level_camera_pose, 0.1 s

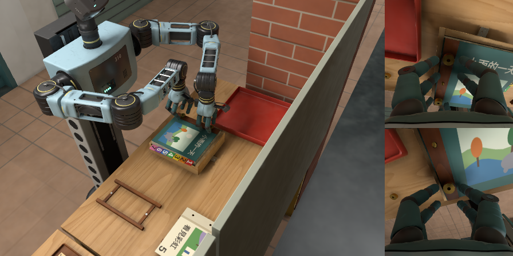R -94 954 1034, -1 100 0, -77 0 -64, 34, tips 19 -25 131, 19 25 131, -19 24 131, -19 -25 131. L 17 954 950, 0 100 0, -37 0 -93, 35, tips 19 26 131, 19 -25 131, -19 -25 131, -19 25 131. Base. Camera 1048, -3 71 70, 100 5 0
R476739509499600500423500436034t500500500i500500500m500500500r500500500 L504739487500600500463500407035t500500500i500500500m500500500r500500500 B500500500

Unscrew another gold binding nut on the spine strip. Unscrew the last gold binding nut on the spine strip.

R479739510500600500400500491034 L506739490500600500417500444035m500500499r500499500
